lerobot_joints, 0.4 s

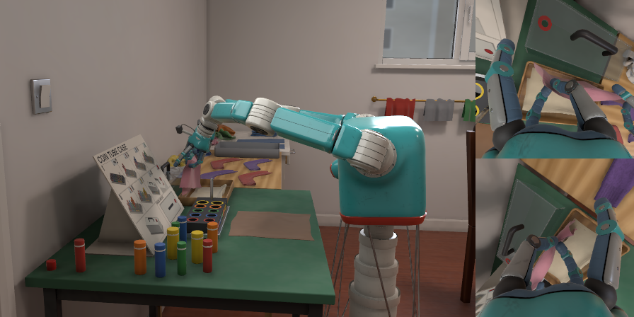R joints 97 29 -65 39 78 -77 -145, 721 -168 153, 41 6 -91, -91 10 -40, 0, tips 0 -2 120, 75 0 122, 0 11 120, -76 0 122. L joints 112 18 -97 45 -83 64 39, 682 21 151, 49 -3 -87, 85 -22 48, 0, tips 0 -1 121, 76 0 122, 0 -14 121, -76 0 122. Torso joints 313. Base. Camera 84 1556 481, 25 -95 -19, -97 -26 1
{"right_j1.pos": 97.4, "right_j2.pos": 29.2, "right_j3.pos": -65.2, "right_j4.pos": 39.1, "right_j5.pos": 77.9, "right_j6.pos": -76.8, "right_j7.pos": -145.1, "right_grip.pos": 0, "right_thumb_x.pos": 0.0, "right_thumb_y.pos": -1.8, "right_thumb_z.pos": 119.7, "right_index_x.pos": 75.1, "right_index_y.pos": 0.0, "right_index_z.pos": 121.8, "right_middle_x.pos": 0.0, "right_middle_y.pos": 10.7, "right_middle_z.pos": 119.8, "right_ring_x.pos": -75.7, "right_ring_y.pos": 0.0, "right_ring_z.pos": 121.6, "left_j1.pos": 112.1, "left_j2.pos": 18.0, "left_j3.pos": -96.9, "left_j4.pos": 45.3, "left_j5.pos": -83.3, "left_j6.pos": 64.4, "left_j7.pos": 39.0, "left_grip.pos": 0, "left_thumb_x.pos": 0.0, "left_thumb_y.pos": -1.2, "left_thumb_z.pos": 121.4, "left_index_x.pos": 75.7, "left_index_y.pos": 0.0, "left_index_z.pos": 121.5, "left_middle_x.pos": 0.0, "left_middle_y.pos": -14.0, "left_middle_z.pos": 121.2, "left_ring_x.pos": -75.9, "left_ring_y.pos": 0.0, "left_ring_z.pos": 122.0, "t1.pos": 312.6, "forward.pos": 0.0, "left.pos": 0.0, "turn_left.pos": 0.0}

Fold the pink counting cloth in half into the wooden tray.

{"right_j1.pos": 97.4, "right_j2.pos": 29.2, "right_j3.pos": -65.2, "right_j4.pos": 39.0, "right_j5.pos": 77.9, "right_j6.pos": -76.8, "right_j7.pos": -145.1, "right_grip.pos": 0, "right_thumb_x.pos": 0.0, "right_thumb_y.pos": 17.3, "right_thumb_z.pos": 104.0, "right_index_x.pos": 75.7, "right_index_y.pos": 0.0, "right_index_z.pos": 122.0, "right_middle_x.pos": 0.0, "right_middle_y.pos": -16.6, "right_middle_z.pos": 97.3, "right_ring_x.pos": -75.6, "right_ring_y.pos": 0.0, "right_ring_z.pos": 121.7, "left_j1.pos": 112.1, "left_j2.pos": 18.0, "left_j3.pos": -96.9, "left_j4.pos": 45.3, "left_j5.pos": -83.3, "left_j6.pos": 64.4, "left_j7.pos": 39.0, "left_grip.pos": 0, "left_thumb_x.pos": 0.0, "left_thumb_y.pos": -19.8, "left_thumb_z.pos": 106.7, "left_index_x.pos": 76.0, "left_index_y.pos": 0.0, "left_index_z.pos": 121.4, "left_middle_x.pos": 0.0, "left_middle_y.pos": 12.6, "left_middle_z.pos": 102.5, "left_ring_x.pos": -76.2, "left_ring_y.pos": 0.0, "left_ring_z.pos": 121.4, "t1.pos": 312.6, "forward.pos": 0.0, "left.pos": 0.0, "turn_left.pos": 0.0}
